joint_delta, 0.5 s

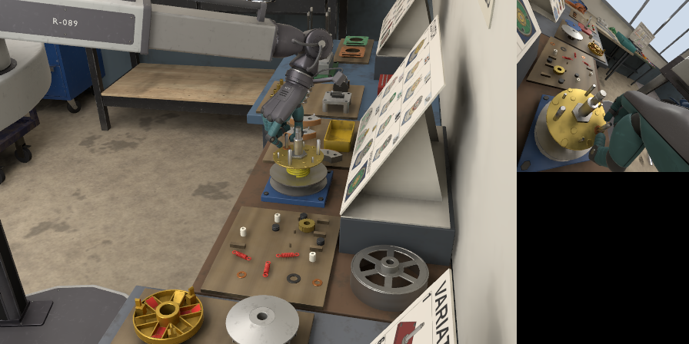R joints -12 78 238 -19 -109 148, 668 56 90, 1 0 -100, -74 -68 -1, 7, tips 18 30 104, 17 70 105, 7 34 80, -8 30 73, -18 31 65. Torso joints 702. Base. Camera 625 -1052 660, -2 87 -50, 100 0 -4

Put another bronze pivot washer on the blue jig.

R519529456452499404499t500500500i500497500m499502508r499501504l500502503 B500500500
